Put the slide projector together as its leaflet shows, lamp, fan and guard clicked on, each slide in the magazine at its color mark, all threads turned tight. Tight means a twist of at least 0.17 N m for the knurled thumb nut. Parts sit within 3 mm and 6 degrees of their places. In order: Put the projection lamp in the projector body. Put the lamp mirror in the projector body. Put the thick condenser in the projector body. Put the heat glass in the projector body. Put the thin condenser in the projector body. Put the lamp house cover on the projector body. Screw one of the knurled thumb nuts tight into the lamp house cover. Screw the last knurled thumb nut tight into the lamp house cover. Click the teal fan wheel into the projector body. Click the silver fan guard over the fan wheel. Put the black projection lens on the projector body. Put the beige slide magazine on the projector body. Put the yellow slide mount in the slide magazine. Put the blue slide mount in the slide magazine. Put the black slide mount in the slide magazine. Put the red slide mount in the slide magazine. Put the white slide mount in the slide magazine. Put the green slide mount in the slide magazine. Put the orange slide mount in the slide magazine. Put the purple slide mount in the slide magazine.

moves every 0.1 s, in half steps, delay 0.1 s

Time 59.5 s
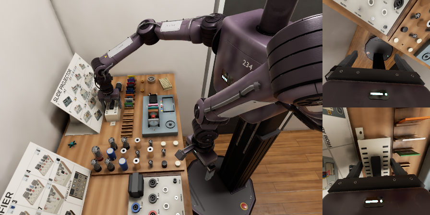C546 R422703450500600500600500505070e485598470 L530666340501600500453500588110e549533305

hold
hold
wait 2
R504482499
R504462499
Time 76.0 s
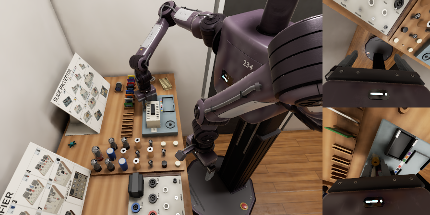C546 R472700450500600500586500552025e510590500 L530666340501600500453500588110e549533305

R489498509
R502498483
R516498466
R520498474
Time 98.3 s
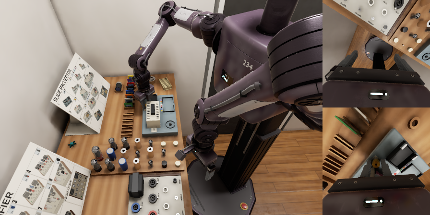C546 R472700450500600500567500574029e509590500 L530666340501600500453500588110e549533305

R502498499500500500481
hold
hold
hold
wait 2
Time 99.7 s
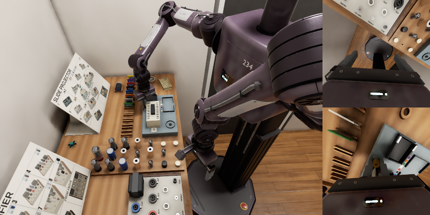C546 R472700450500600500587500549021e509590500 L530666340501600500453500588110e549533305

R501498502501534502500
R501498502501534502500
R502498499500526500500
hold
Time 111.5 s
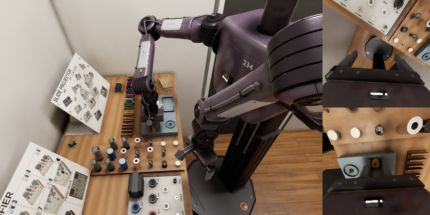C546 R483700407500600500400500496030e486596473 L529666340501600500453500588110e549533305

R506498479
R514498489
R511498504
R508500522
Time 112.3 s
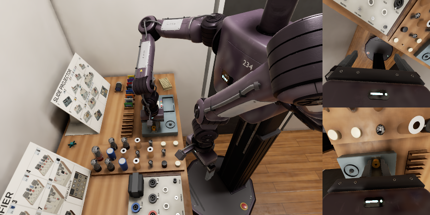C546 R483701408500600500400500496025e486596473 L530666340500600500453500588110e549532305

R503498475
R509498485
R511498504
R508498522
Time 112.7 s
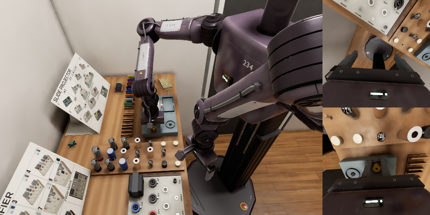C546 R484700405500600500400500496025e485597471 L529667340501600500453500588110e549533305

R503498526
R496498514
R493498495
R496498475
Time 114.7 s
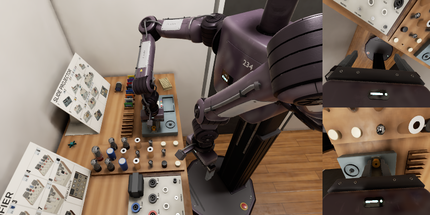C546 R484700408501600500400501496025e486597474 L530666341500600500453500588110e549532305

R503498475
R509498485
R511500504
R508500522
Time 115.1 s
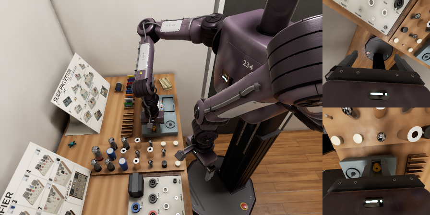C546 R484701405500600500400500496024e485598472 L529667340501600500453500588110e549533305

R502498524
R496498514
R495498494e491494486
R497498477
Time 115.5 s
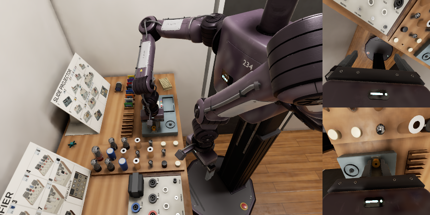C546 R484701408500600500400500496024e486596473 L530666341501600500453500588110e549532306

R503498475
R509498485
R511498504
R508498522
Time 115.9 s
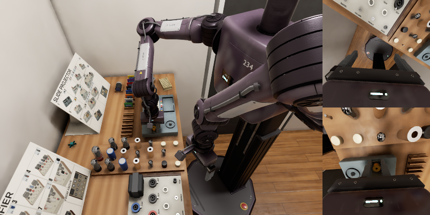C546 R484700406500600500400500496025e485597471 L529667340501600500453500588110e549532305

R502498524
R496500514
R493500495
R498498476
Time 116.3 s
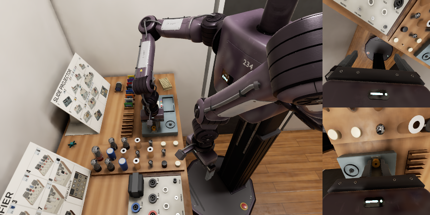C546 R483701408501600500400501496025e486596473 L530666340500600500453500588110e549532306

R503498475
R509498485
R511498504
R508498522
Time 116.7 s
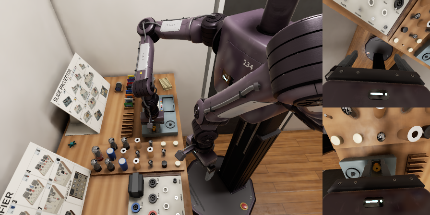C546 R484700405500600500400500496025e485597471 L529667340501600500453500588110e549532305

R502498524
R494498512
R495498494
R497498477
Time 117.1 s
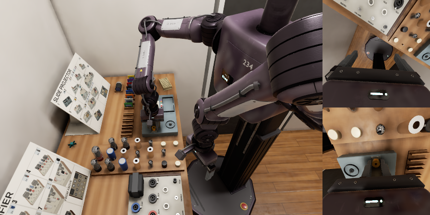C546 R484700408501600500400501496025e486596473 L530666340500600500453500588110e549532306

R503498475
R509498485
R511500504
R508500522
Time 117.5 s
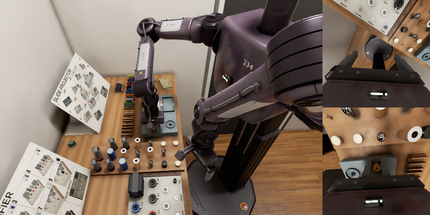C546 R484700405500600500400500496024e485597471 L529667340501600500453500588110e549532305

R502498524
R496498514
R493498495
R497498477
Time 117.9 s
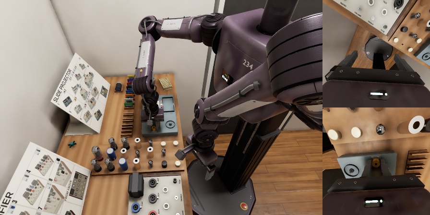C546 R483700408500600500400500496025e486597473 L530666341500600500453500588110e549532306

R503498475
R509498485
R511498504
R508500522
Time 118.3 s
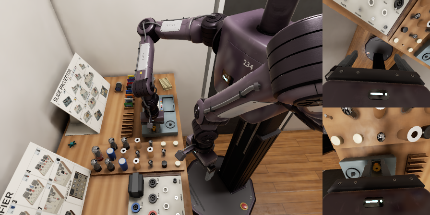C546 R484700406500600500400500496025e485597472 L529667340501600500453500588110e549532305

R502500524
R496498514
R493498495
R496498475
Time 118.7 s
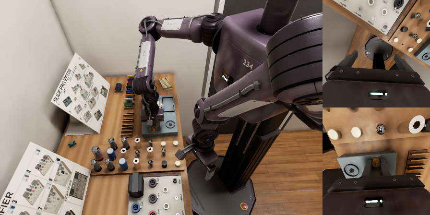C546 R484700408501600500400501496025e486597474 L530666341500600500453500588110e549532306

R503498472
R509498485
R512498498
hold
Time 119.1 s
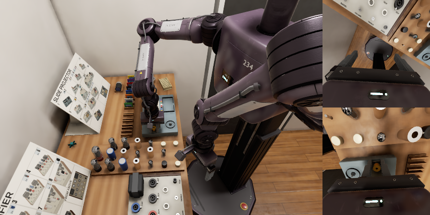C546 R484700405500600500400500496025e485598471 L529667340501600500453500588110e549532305

R506498501
hold
hold
R505500509
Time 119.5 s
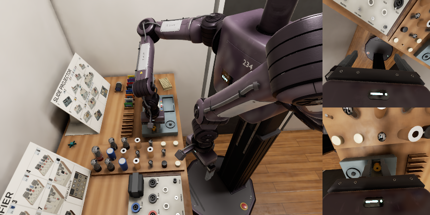C546 R484700405500600500400500496025e485598471 L529666340501600500453500588110e549532305

R505500522
R500498523
R494498512
R495500494
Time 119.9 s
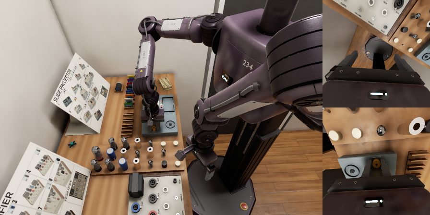C546 R484700409500600500400500496024e487597474 L530666340501600500453500588110e549532305

R498498476e485498471
R503498475
R509498485
R512498506
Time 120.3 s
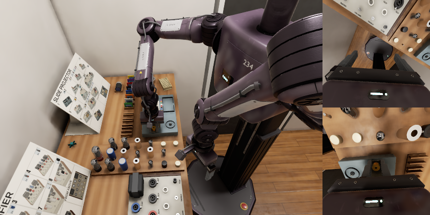C546 R484701405500600500400500496024e485597471 L529667340501600500453500588110e549532305

R508498522
R502498524
R496498514
R493498495
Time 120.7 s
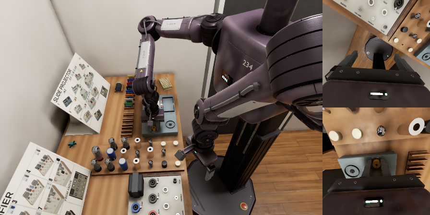C546 R484700409500600500400500496025e486596474 L530666340501600500453500588110e549532305

R497498477
R503498475
R509498485
R511498504
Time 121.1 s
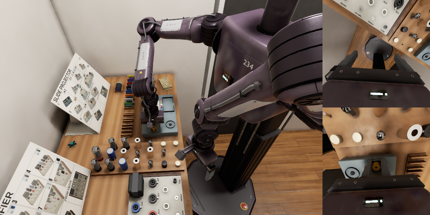C546 R484700405500600500400500496024e485597471 L529667340501600500453500588110e549532305

R508500522
R502500524
R496498514
R493498495
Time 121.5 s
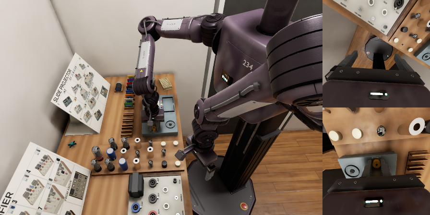C546 R483700409500600500400500496024e486596474 L530666340501600500453500588110e549532305

R497498477
R503498475
R509498485
R511498504
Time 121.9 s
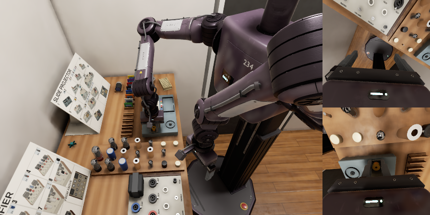C546 R484700405500600500400500496024e485597471 L529667340501600500453500588110e549532305

R508500522
R500500523
R494500512
R493498495
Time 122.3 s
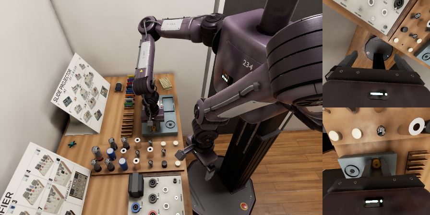C546 R484701409500600500400500496024e486596474 L530666340501600500453500588110e549532305

R497498477
R503498475
R510498484
R511498504
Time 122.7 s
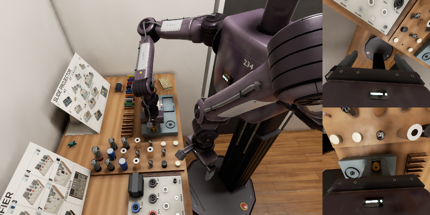C546 R484701405500600500400500496025e485597471 L529667340501600500453500588110e549532305

R508498522
R502498524
R496498514
R493498495
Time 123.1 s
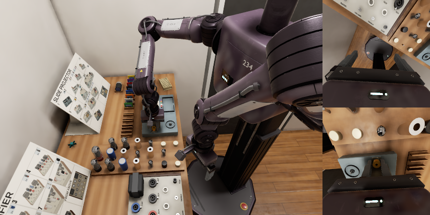C546 R484700409500600500400500496024e487597474 L530666340501600500453500588110e549532305

R497498477
R503498475
R509498485
R511500504
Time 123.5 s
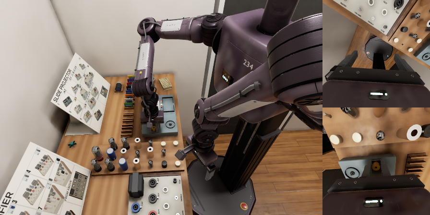C546 R484700405500600500400500496024e485597471 L529667340501600500453500588110e549532305

R508500522
R502498524
R496498514
R495498494
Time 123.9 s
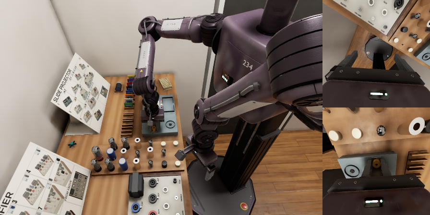C546 R484701409500600500400500496025e487597474 L530666340501600500453500588110e549532305

R497498477
R503498475
R509498485
R511498504
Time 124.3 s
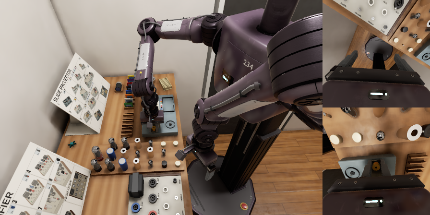C546 R484700405501600500400501496024e485598471 L529667340501600500453500588110e549532305

R508498522
R502500524
R496500514
R495498494e491496486
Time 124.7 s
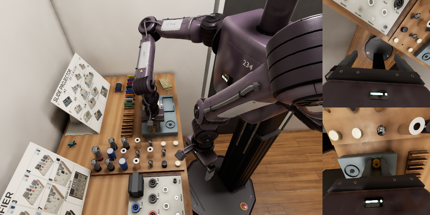C546 R483701409500600500400500496024e487597474 L530666340501600500453500588110e549532305

R497498474e484498474
R503498475
R510498487
R511498504
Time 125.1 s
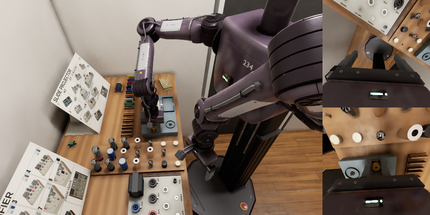C546 R484701405500600500400500496024e485597471 L529666340501600500453500588110e549533305

R508498522
R500498526
R494498515
R493498495
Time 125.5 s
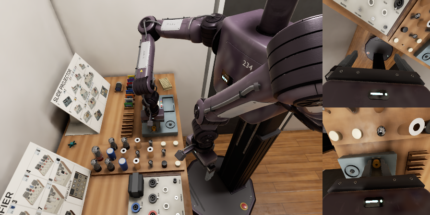C546 R484701409500600500400500496025e486596474 L530666340500600500453500588110e549532305

R498498476
R503498475
R509498485
R512498506
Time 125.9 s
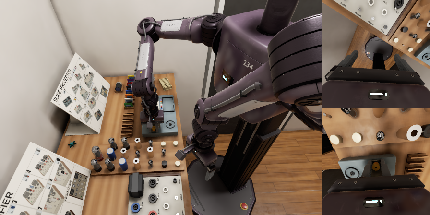C546 R484700405500600500400500496024e485597471 L529667340501600500453500588110e549533305

R508498522
R502500524
R496500514
R493498495
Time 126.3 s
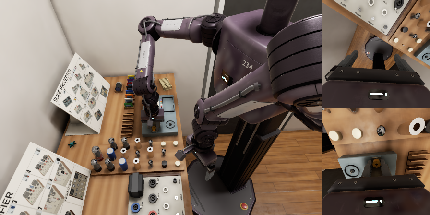C546 R484701409500600500400500496025e486596474 L530666340501600500453500588110e549533305

R497498474
R503498472
R509498485
R509498505
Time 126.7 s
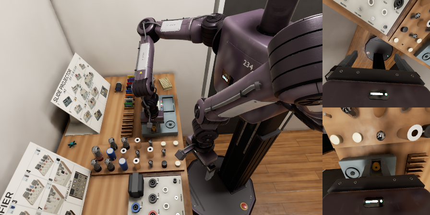C546 R484700405500600500400500496024e485597471 L529667340501600500453500588110e549533305

R508498522
R502498524
R494500512
R495500494
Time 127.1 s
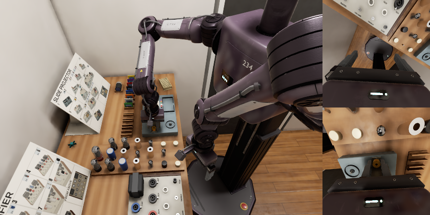C546 R484701409500600500400500496024e486597474 L530666340501600500453500588110e549533305

R498498476
R503498475
R510498487
R512498496
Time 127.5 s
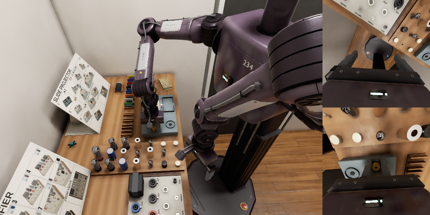C546 R484701405500600500400500496024e485597471 L529667340501600500453500588110e549533305

R508498501
hold
hold
R505498503
R506498513
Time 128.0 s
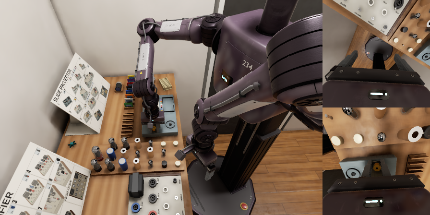C546 R484700405500600500400500496025e485597471 L529666340501600500453500588110e549533305

R504498525
R499500521
R495500507
R494498487
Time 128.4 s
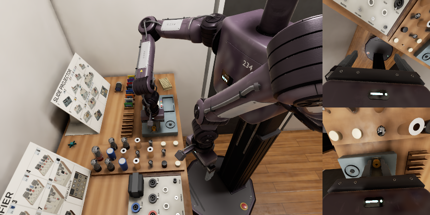C546 R484701409500600500400500496024e487597474 L530666340501600500453500588110e549532305

R500498474
R505498478
R511498491
R510498512
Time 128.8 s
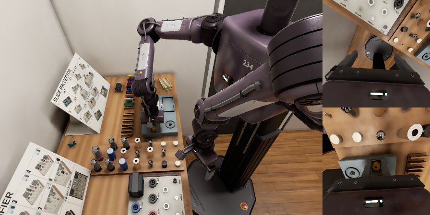C546 R484701405500600500400500496024e485598471 L529667340501600500453500588110e549533305

R503498526e508490519
R499498521e503488510
R493498508e499496498
R494498487
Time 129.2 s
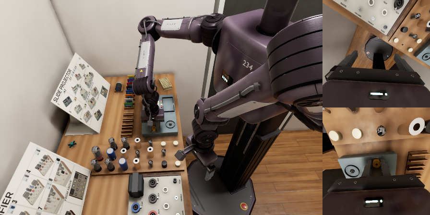C546 R484700409500600500400500496025e486596474 L530666340501600500453500588110e549532305

R499498473
R505498478
R511498491
R510498512
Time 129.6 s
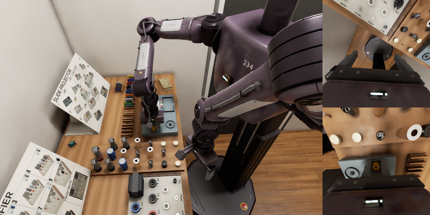C546 R484700405500600500400501496024e485597471 L529667340501600500453500588110e549533305

R504498525
R499500521
R495498507
R494498487
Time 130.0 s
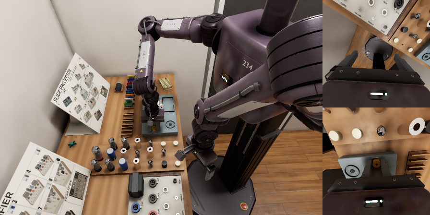C546 R484700409500600500400500496024e486596474 L530666340501600500453500588110e549532305

R499498473
R505498478
R511498491
R510498512
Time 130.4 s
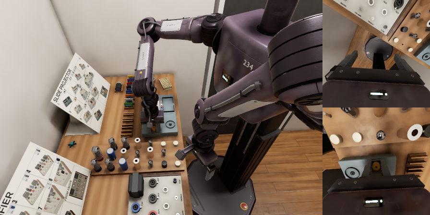C546 R484700405500600500400500496024e485597471 L529667340501600500453500588110e549533305

R504498525
R499500521
R493500508
R494498487
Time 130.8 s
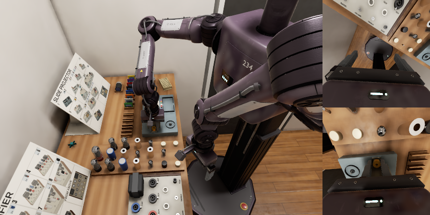C546 R483701409500600500400500496024e486596474 L530666340501600500453500588110e549532305

R499498473
R505498478
R511498491
R512498511
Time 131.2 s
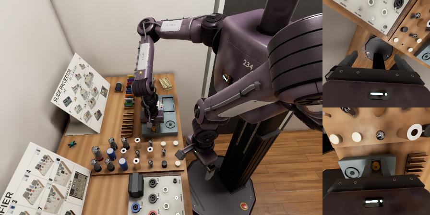C546 R484700405500600500400500496024e485597471 L529666340501600500453500588110e549533305

R504498525
R499498521
R493498508
R494500487
